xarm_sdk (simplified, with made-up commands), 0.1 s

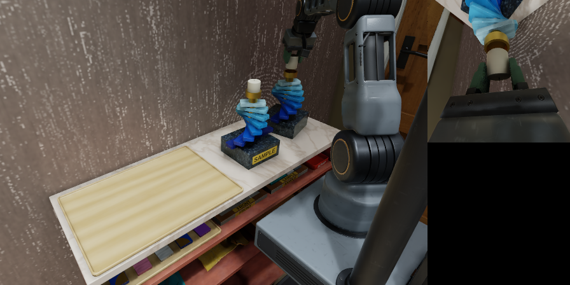R 513 -327 292, 34 -19 -92, 51 86 1, 39. Base. Camera -124 563 581, 66 -53 -53, -63 -78 -1
arm.set_servo_cartesian([513.3, -327.0, 291.6, 179.6, 23.1, 149.5])
arm.set_gripper_position(354)
base.move(0.0, 0.0, 0.0)

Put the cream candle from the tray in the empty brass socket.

arm.set_servo_cartesian([513.0, -327.8, 289.0, 179.5, 23.2, 149.3])
arm.set_gripper_position(310)
